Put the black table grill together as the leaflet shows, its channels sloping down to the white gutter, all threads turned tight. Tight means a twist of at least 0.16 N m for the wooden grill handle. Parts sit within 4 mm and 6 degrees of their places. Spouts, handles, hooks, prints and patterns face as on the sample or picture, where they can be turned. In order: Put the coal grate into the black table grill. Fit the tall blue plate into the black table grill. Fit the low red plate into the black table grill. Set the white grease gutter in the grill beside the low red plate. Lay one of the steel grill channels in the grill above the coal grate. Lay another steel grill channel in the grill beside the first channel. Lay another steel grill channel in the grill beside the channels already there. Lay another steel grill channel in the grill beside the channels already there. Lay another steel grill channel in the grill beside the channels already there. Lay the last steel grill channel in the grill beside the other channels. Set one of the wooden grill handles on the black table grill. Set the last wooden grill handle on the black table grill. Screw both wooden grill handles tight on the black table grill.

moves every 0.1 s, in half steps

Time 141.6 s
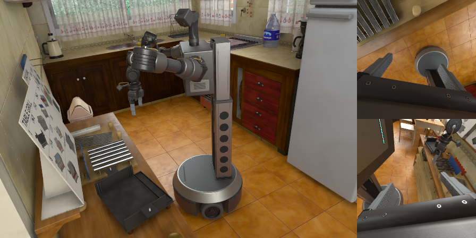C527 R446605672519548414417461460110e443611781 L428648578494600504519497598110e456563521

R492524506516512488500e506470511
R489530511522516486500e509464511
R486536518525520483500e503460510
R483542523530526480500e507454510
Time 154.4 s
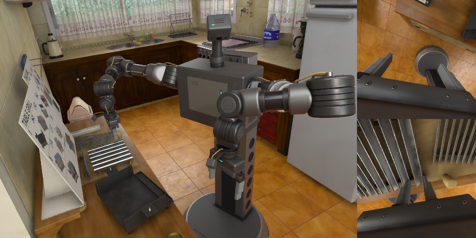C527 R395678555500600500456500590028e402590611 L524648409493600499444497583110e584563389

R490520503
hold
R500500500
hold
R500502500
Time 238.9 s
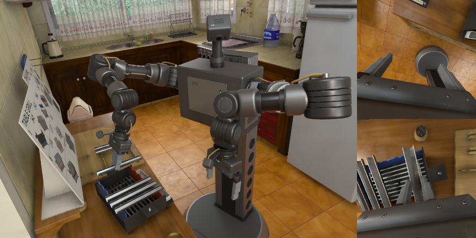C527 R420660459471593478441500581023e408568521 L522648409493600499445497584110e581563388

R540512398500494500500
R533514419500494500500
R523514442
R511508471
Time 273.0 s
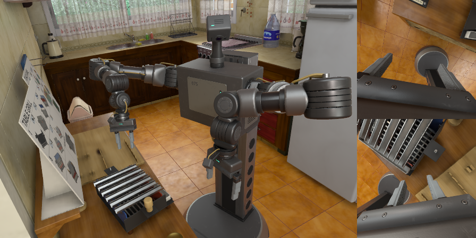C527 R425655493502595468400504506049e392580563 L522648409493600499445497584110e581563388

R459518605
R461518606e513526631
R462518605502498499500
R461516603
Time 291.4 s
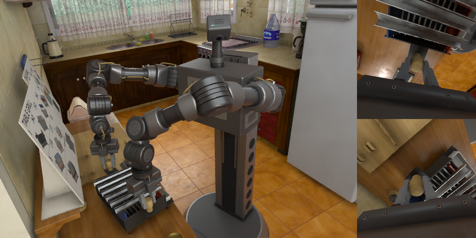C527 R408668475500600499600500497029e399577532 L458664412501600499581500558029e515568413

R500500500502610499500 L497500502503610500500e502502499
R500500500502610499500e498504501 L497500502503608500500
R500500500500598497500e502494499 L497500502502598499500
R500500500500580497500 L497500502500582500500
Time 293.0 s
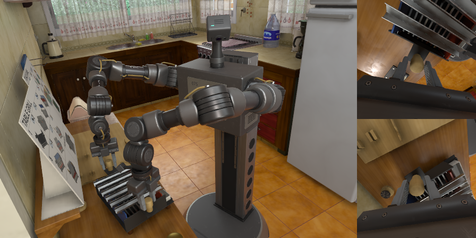C527 R408668475501600500592499538039e402572530 L458664412500600500552500585039e516572410

R500498500498388501500 L500498500500392500500
R500500500500390500500 L500500500500392500500e502512493
R501500502500390500500e502496499 L500500500499392498500
R500500500499390498500 L501500502499392498500e498502501
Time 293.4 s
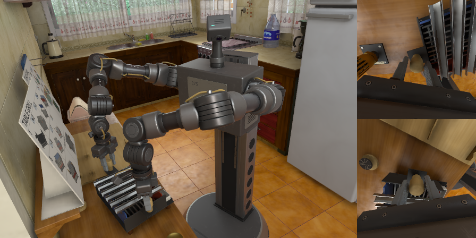C527 R408668475500600500536500593039e403570529 L458664412501600500477500597039e516576409

R498500501499390498500e497506502 L501500502500392500500e500500500
R500498500498388501500 L500498500498392501500e500496500
R502500499498390501500e498502501 L502500499500392500500e498498501
R502500499500390500500 L500500500500392500500e498500501
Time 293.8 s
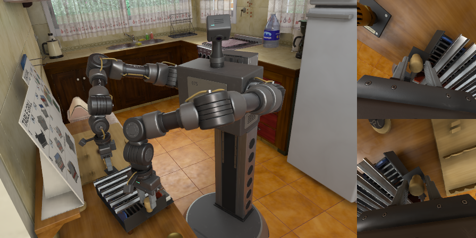C527 R408668475500600500458500591039e403569530 L458664412500600500414500552039e516576409

R500500500500388500500e498502501 L500500500500392500500e500496503
R500498500499388498500e497506502 L501500502500392500500
R500500503499390498500 L501500502500392500500e502500499
R500500500500390500500e500500500 L500500500500392500500
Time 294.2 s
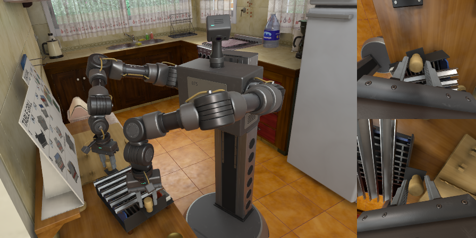C527 R408668475501600500405501532039e402570530 L458664412500600500403500475039e517576408

R502500499498390501500 L500498500499392498500e497502502
R500500500499390498500e502498499 L502500499500392500500e497496502
R500500500499390498500e497504502 L500500500500392500500e500496503
R501500502500388500500 L500500500500392500500e500494503
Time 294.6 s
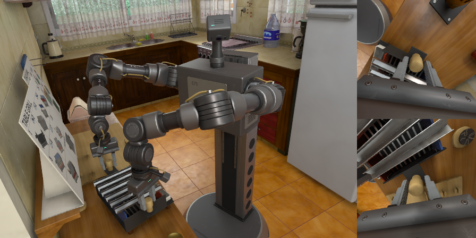C527 R408668475501600500411501454039e402570530 L458664412500600500449500414039e516576409

R500500500498388501500e502498499 L500500500500392500500
R500498500500388500500e497504502 L500498500500392500500e500502500
R500500500500390500500 L501500502500392500500e500500500
R500500500499392498500 L500500500500394500500e498498501
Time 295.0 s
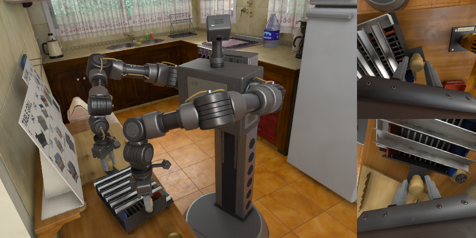C527 R408668475500600500473500404039e403570529 L458664412500600500525500403039e516576409

R500500500499402498500 L501500502500404500500
R500498500500426500486 L502500499500426500486
R501500502500484500500 L500500500500484500500
R500500500500544500500 L500500500500544500500e498486507
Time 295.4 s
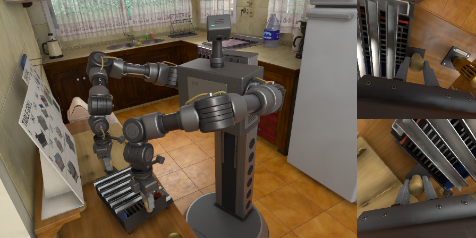C527 R408668475500600500504500400029e404567529 L458664412500600500554500416029e516578408

R500500500500584500500 L500500503500586500500
R500500500500602500500 L501500502500604500500
R500500500500610500500 L500500500500610500500
R500500500500612500500 L500500500500610500500e497472515
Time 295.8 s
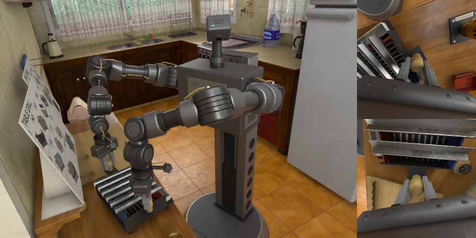C527 R408668475500600500436500423029e402571530 L458664413500600500483500401029e516573410

R500500500502612499500 L500500500500612500500
R500500500503610500500 L502500499500612500500
R500500500503610500500e496512501 L502500499500610500500
R500500500502612499500 L500500497500610500500e498494504
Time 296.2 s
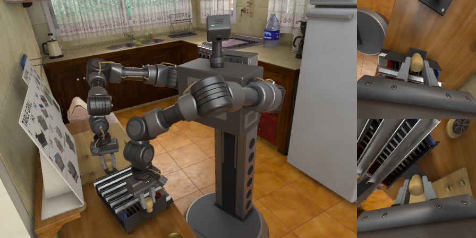C527 R408668475500600500400500493029e400575531 L458664413500600500417500444029e515568413

R500500500502612499500 L500500497500612500500e497504500
R500500500502612499500e496512501 L500500497500612500500e499504498
R500500500502612499500e502498499 L499500498500612500500e499502498
R500500500502612499500 L499500498500610500500
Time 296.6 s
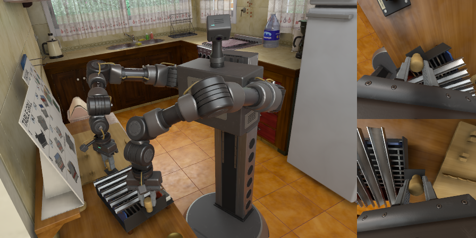C527 R408668475500600500427500568029e399577531 L458665413500600500403500522029e515568413

R500500500502610499500e500504500 L498500497500610500500e498500501
R500500500502610499500e503494498 L498500497500610500500e500506497
R500500500502610499500 L498500497500610500500
R500500500502612499500e502498499 L496500498500612500500e498500501
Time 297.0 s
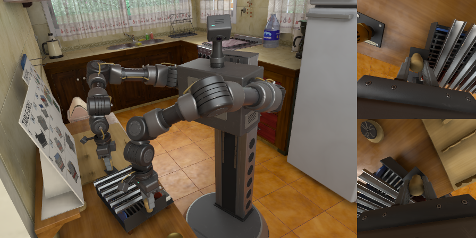C527 R408668475501600500498500600029e399577532 L458665413501600500449500586029e515568413

R500500500502612499500e503494498 L496500498498610501500e501508494
R500500500503612500500 L496500498501610502500
R500500500503610500500e500502497 L496500498501612502500e501498502
R500500500502610499500e502496496 L496500501501612502500e503502498
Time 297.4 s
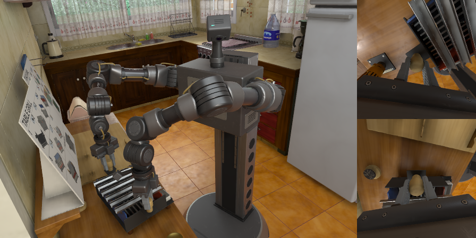C527 R408668475500600499571500570029e399577532 L458665412501600500527500596029e515568413

R500500500502610499500 L496500501501610502500e502500499
R500500500502610499500e500500497 L496500501501610502500e502500499
R500500500502612499500e502496496 L496500501501610502500e502504496
R500500500502612499500 L497500502503612500500e502500499
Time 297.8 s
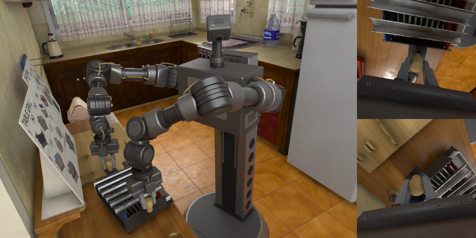C527 R408668475500600500600500497029e399577532 L458665412501600499588500548029e515568413

R500500500502612499500e500502497 L497500502503612500500
R501500502502610499500e502496499 L497500502502610499500
R501500502502598499500 L497500502500598500500
R501500502502580499500 L498500501500580500500
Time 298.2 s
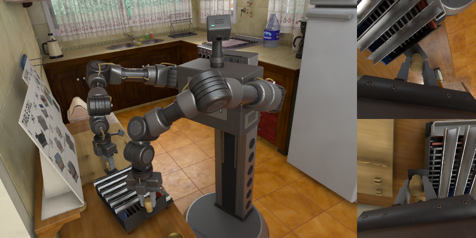C527 R408668475500600500571500430029e399577531 L458665412500600500597500475029e515565415

R500500500500548497500 L500500503502548499500
hold
L500498503500502500500
L500498503500500500500
R500500500500500500500
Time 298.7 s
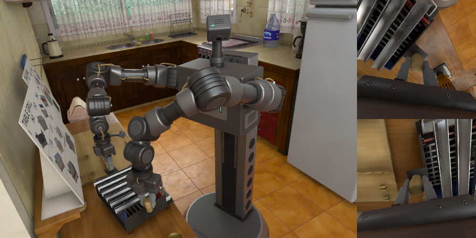C527 R408668475500600500561500421029e399579532 L458665412500600500592500462029e514563417

hold
hold
R500500500500468500510e503490498 L500498503500468500510
R501500502499434498500 L500500503500434500500
R501500502499410498500 L500500500500410500500
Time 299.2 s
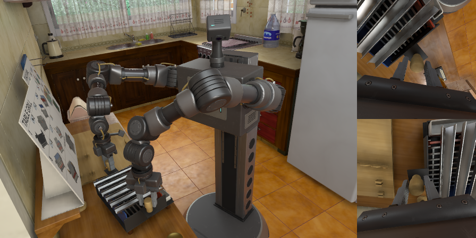C527 R408668475501600500577500437039e399577531 L458665413500600500599500483039e514565415

R500500500500398500500e506484495 L500500500500396500500
R499500498500392500500 L500500500500392500500
R500498500500390500500e508478497 L502500499500390500500
R503500500499388498500 L500500500500388500500
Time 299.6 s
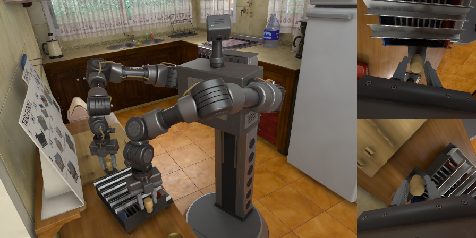C527 R408668475501600500600499508039e401574531 L458665412500600500583500556039e515570412

R501500502497388500500 L500498500500388500500
R500500500498390501500e509478495 L500500500500390500500
R500498500500392500500 L500500500500392500500
R500498500500390500500e503494498 L500500500500390500500
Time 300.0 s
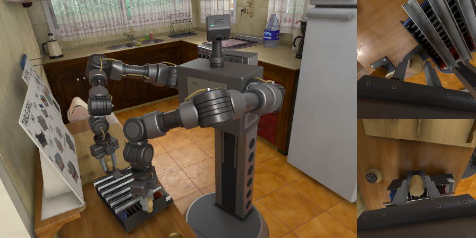C527 R408668475501600500563499578039e403570529 L458665413500600500516500599039e516575409

R500500500500388500500 L502500499499390498500e499508498
R500500500499388498500e497506502 L500500500499390498500e498496504
R500500500499388498500 L498498501498390501500e498498501
R498500501497390500500e498500501 L501500502500390500500e501498502
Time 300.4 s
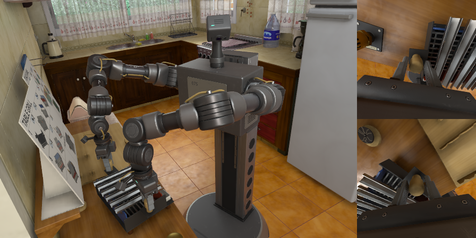C527 R408668475501600500487500599039e402570530 L458665412500600500440500580039e516576408

R502498499498390501500e498504501 L503500500500390500500e500498500
R502500499498388501500 L502500499500388500500e498498501
R500500500500390500500e500500500 L500500500500390500500e498498501
R500500500500388500500 L500500500500390500500e500500500
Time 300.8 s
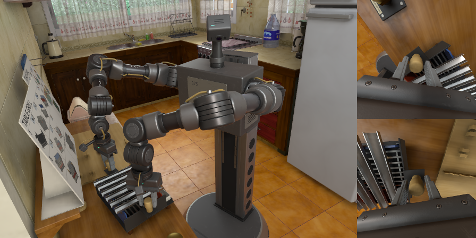C527 R408668475500600500419500559039e402570529 L458665412500600500401500512039e516576409

R501500502499390498500 L500500503500390500500e498500501
R500498500499390498500e497504502 L500500500500390500500
R500498500500390500500 L500498500500390500500e500500500
R498502501500390500500e497508502 L500500500499390498500e498500501
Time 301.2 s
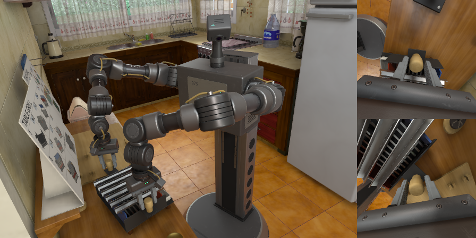C527 R408668475501600500402501483039e403570529 L458665412500600500422500437039e516576408

R500500500499388498500 L500500500499390498500e498496504
R500500500499390498500e501498502 L500500500500390500500e500498500
R502498499498390501500e497504502 L500498500500390500500e502500499
R501500502498390501500 L503498500500390500500e502498499
